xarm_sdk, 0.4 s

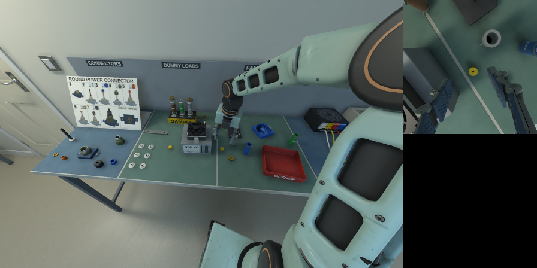R 448 236 100, 11 5 -99, 3 -100 -4, 63. Camera -6 166 590, 64 27 -72, 38 -92 0
arm.set_servo_cartesian([448.2, 235.6, 99.6, -177.4, -6.4, 1.2])
arm.set_gripper_position(389)

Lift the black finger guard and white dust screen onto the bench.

arm.set_servo_cartesian([449.5, 268.8, 173.9, -176.4, -19.1, 10.3])
arm.set_gripper_position(610)
